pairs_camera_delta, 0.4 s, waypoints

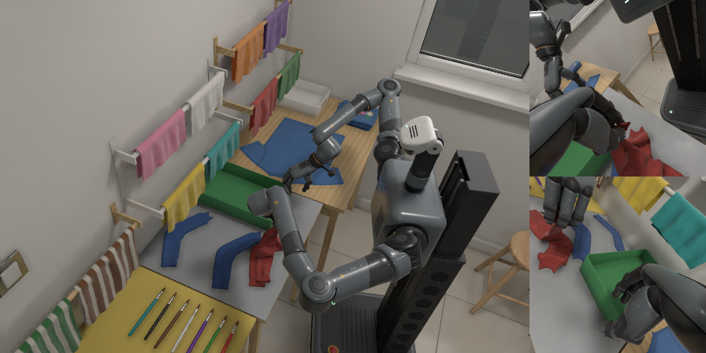R 129 50 1740, -6 72 69, -100 1 -10, 40, tips 17 18 123, 26 75 125, 6 75 124, -15 76 121. L 56 186 1583, -7 72 69, -70 46 -55, 0, tips 19 -45 120, 25 -60 125, 6 -58 125, -13 -53 121. Base. Camera 1346, 7 -73 -68

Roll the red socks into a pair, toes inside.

R: position x=+0 y=+0 z=+0 grip=+1 thumb thumb_x=+0 thumb_y=+0 thumb_z=+0 index index_x=+0 index_y=+0 index_z=+0 middle middle_x=+0 middle_y=+0 middle_z=+0 ring ring_x=+0 ring_y=+0 ring_z=+0 | L: position x=+17 y=+12 z=+34 rotation rx=-1.1 ry=+12.1 rz=+11.4 thumb thumb_x=+3 thumb_y=-23 thumb_z=-12 index index_x=-2 index_y=+20 index_z=-8 middle middle_x=+0 middle_y=+11 middle_z=-5 ring ring_x=+0 ring_y=+0 ring_z=+0
